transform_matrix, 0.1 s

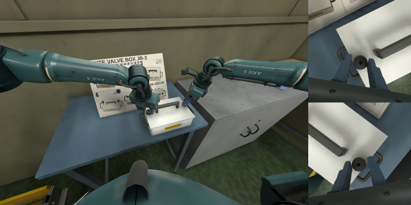R 490 -219 99, 16 26 -95, 86 -50 0, 33. L 454 -23 97, 25 -14 -96, -48 -88 0, 33. Base. Head -7 41. Camera 113 -10 446, 75 -9 -66, -12 -99 0
right matrix: 0.479 0.864 0.157 0.490 0.823 -0.504 0.264 -0.219 0.307 0.003 -0.952 0.099; gripper: 0.033
left matrix: 0.842 -0.476 0.253 0.454 -0.457 -0.879 -0.135 -0.023 0.287 -0.002 -0.958 0.097; gripper: 0.033
base: 0.000 0.000 0.000
head: -0.121 0.720

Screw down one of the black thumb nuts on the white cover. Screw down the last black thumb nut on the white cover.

right matrix: 0.358 0.932 0.047 0.490 0.925 -0.362 0.118 -0.218 0.127 0.001 -0.992 0.100
left matrix: 0.936 -0.341 0.086 0.453 -0.340 -0.940 -0.028 -0.024 0.090 -0.003 -0.996 0.099
head: -0.123 0.720
